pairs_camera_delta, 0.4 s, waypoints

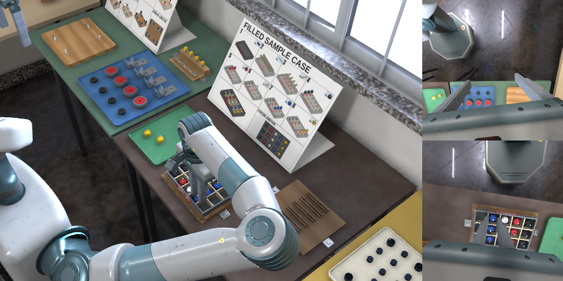R -34 147 1291, 1 67 74, -59 -59 54, 24. L -600 -330 1415, 1 68 74, -70 -52 49, 128. Base. Camera 1093, -1 -68 -74

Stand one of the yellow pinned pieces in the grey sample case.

R: position x=-1 y=-11 z=-8 rotation rx=-0.2 ry=+0.2 rz=+0.3 grip=+1 | L: position x=+0 y=+0 z=+0 rotation rx=+0.1 ry=+0.0 rz=+0.0 | base forward=+0 left=+0 turn_left=+0.0
